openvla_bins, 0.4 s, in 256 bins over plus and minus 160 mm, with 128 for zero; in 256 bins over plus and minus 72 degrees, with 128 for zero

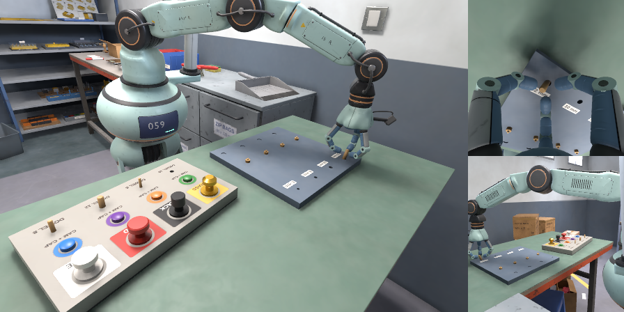R 334 -7 779, -4 88 47, -66 33 -67, 29, tips 0 -23 132, 20 11 132, -20 11 132. Base. Camera 383, 4 -88 -47

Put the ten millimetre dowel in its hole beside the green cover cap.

128 129 129 128 128 128 42 128 132 128 125 126 128 132 126 128 128 128 128
